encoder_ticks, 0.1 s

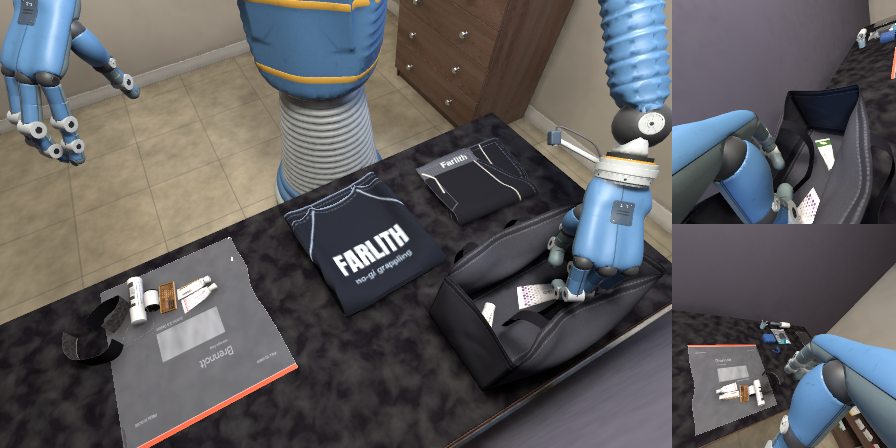R joints 136 20 44 91 100 47 -116, 787 -122 406, 0 0 -100, 100 0 0, 154, tips 26 -17 196, 37 167 199, 7 168 200, -22 168 194. L joints 125 48 -10 68 40 -22 -78, 727 784 131, 7 -6 -100, -99 -11 -7, 15, tips 30 -46 176, 31 -104 179, 11 -70 119, -19 -65 106. Torso joints 272. Camera 1179 502 854, -52 -22 -83, -31 95 -6
3594,2272,2553,3085,3186,2588,730,154,26,-17,196,37,167,199,7,168,200,-22,168,194,3472,2597,1937,2821,2503,1799,1159,15,30,-46,176,31,-104,179,11,-70,119,-19,-65,106,272

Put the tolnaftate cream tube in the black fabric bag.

3594,2273,2553,3085,3185,2588,731,154,26,-17,196,37,167,199,7,168,200,-22,168,194,3523,2571,1889,2835,2492,1778,1194,15,30,-46,176,31,-104,179,11,-70,119,-18,-65,106,272
